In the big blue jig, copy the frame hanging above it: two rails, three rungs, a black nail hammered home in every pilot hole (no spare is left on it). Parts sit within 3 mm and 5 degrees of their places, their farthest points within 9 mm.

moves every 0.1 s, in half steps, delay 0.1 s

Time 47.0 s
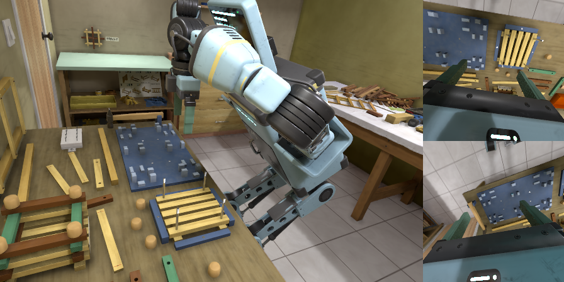C527 R476556500500600500531500405110e473538568 L484571410501600501532500405110e542542366

hold
R500494500 L500494500e492512496
R503480500e502482499 L503478500e478520496
R503462500e506466501 L503462500e472516498
R503452500e509456499 L500452500e481494504
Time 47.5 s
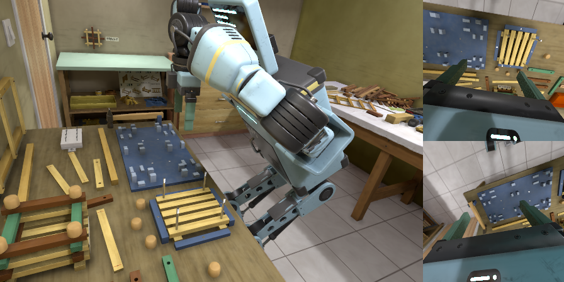C527 R476552500499600500531500405110e474534568 L484566410500600501532500405110e538544366

R500448500e510454497 L500450500e491472509
R500456500e509458499 L500456500498500501500e500462507
R500460500e506462501 L500460500e503460505
R497466500e504462502 L498464501500500500500e502462503
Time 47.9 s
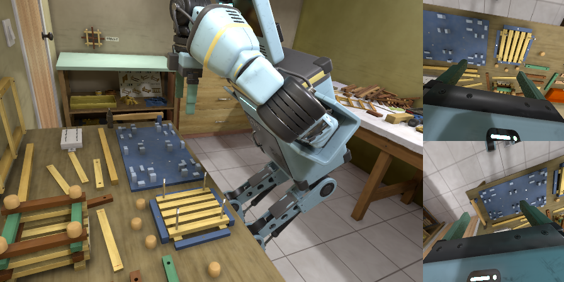C527 R476541500500600500531500405110e476524568 L484556410500600500532500405110e537537367

R497474500e503466505 L497474500e504464502
R497488500 L497490500502500499500
hold
L499502498
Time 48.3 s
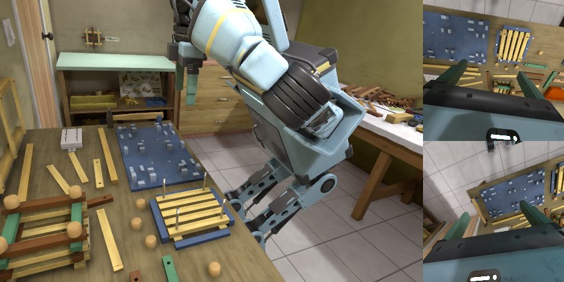C527 R476538500500600500531500405110e476520568 L484553410501600501532501405110e538533367

R500498500
hold
B501500501
B509503508
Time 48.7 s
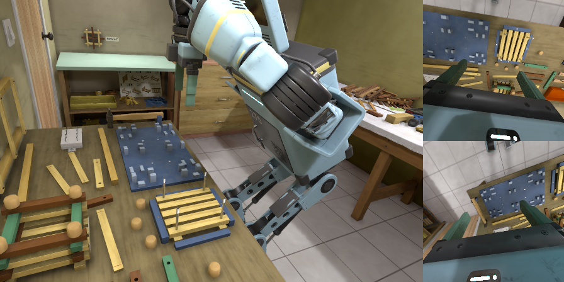C527 R476538500500600500531500405110e476520568 L484553410501600501532501405110e538533367

B523509519
B536515529
B541516532
B535514529
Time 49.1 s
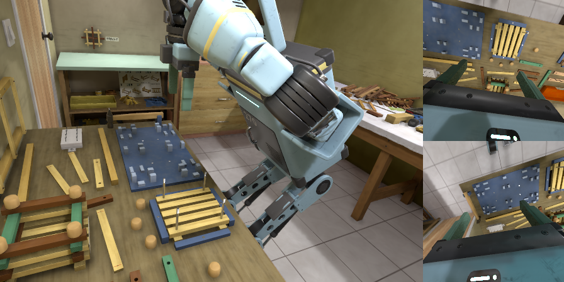C527 R465538482500600500538500407110e461520551 L479553393501600501539501408110e537533355

B521508517
hold
hold
hold
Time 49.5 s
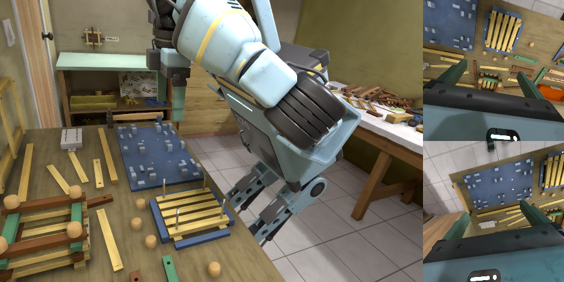C527 R461538476500600500541500409110e454520543 L478553387500600501542501409110e536533350

hold
hold
hold
hold
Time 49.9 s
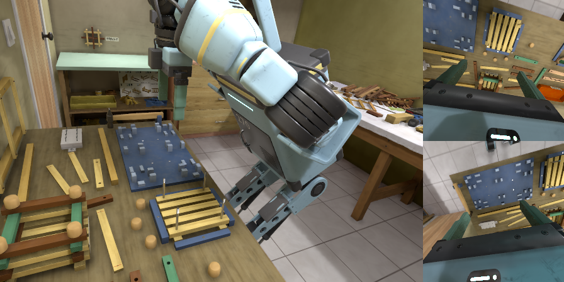C527 R461538476500600500541500409110e455520544 L478553387500600501542501409110e537533350

R497510495500506500460 L503508490e511498495
R491522487500512500460 L506518478e525498487
R483534480500520500460 L512530462e532506479
R480544475500526500460 L515538452
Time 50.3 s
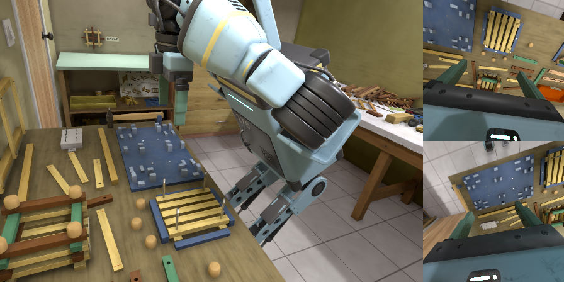C527 R459542473500600500533500405075e454521543 L480557383500600501542501409110e541533348

R476554470500530500460 L519550440
R473560465500534500473 L521556433e552522470
R472562464500536500500 L523560429e558522471
R472562464500536500500 L523556429498500501500e549528475
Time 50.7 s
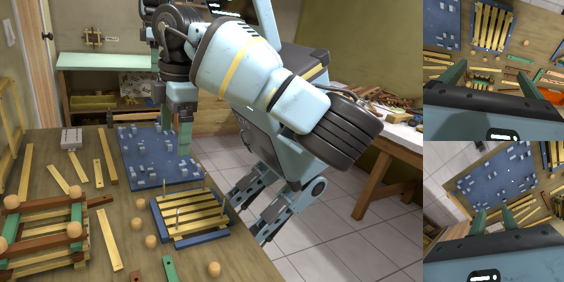C527 R453555466500600500509500400034e451526539 L484568369500600501542501409110e551539341

R472564464500538500500 L520552439e541534478
R472564464500538500500 L516542450e536524484
R473562465500536500500 L510530463
R471562467498536501500 L507518475
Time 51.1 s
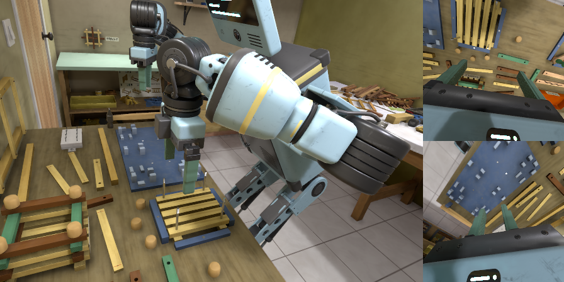C527 R447568459500600500481500402034e448530534 L488578358500600501542500409110e559545337

R471564467498536501500e491518474 L503510488
R472564464500536500500 L502504496
R472562464500536500500
R472562464501536502500
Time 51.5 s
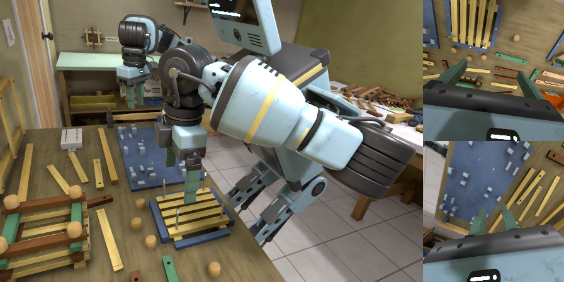C527 R441582451500600500455500411034e446535528 L488579356500600500542500409110e560545337

R473562465500536503500
R473562465498536501500
R470562465498536501500
R470562465500536500500
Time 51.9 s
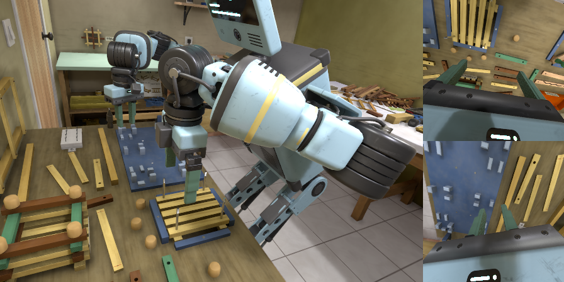C527 R435596443500600500432500426034e445541520 L488579356500600500542500409110e560545337

R473564465500536500500e500526463
R473564465498534501500
R475560469498532501500
R479554474500528500500
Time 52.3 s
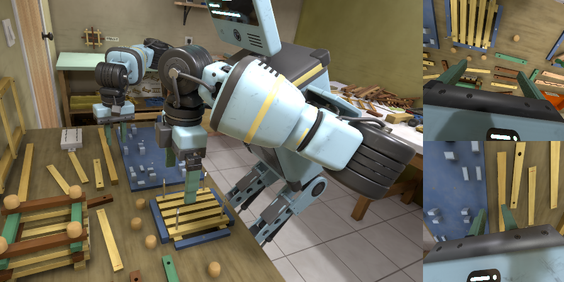C527 R429609436500600500416500446034e445548512 L488579356500600500542500409110e560545337

R483544480501520502500
R491532487500512503500
R495516493498506501500
hold
